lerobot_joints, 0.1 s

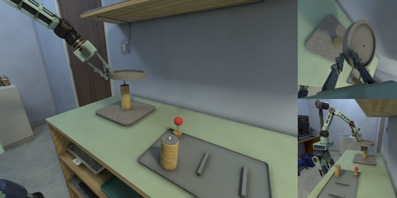R joints -65 24 -61 115 -16 27 -30, 569 -6 1105, 49 -38 -78, 64 -45 62, 28. Torso joints 395. Base. Camera 96 -641 1232, 75 56 -35, 59 -80 -1
{"j1.pos": -65.4, "j2.pos": 23.5, "j3.pos": -61.5, "j4.pos": 114.8, "j5.pos": -16.5, "j6.pos": 27.2, "j7.pos": -30.3, "grip.pos": 20, "t1.pos": 394.6, "forward.pos": 0.0, "left.pos": 0.0, "turn_left.pos": 0.0}

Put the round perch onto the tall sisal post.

{"j1.pos": -67.0, "j2.pos": 25.5, "j3.pos": -60.6, "j4.pos": 113.9, "j5.pos": -16.1, "j6.pos": 27.1, "j7.pos": -28.1, "grip.pos": 0, "t1.pos": 394.8, "forward.pos": 0.1, "left.pos": 0.1, "turn_left.pos": 0.0}
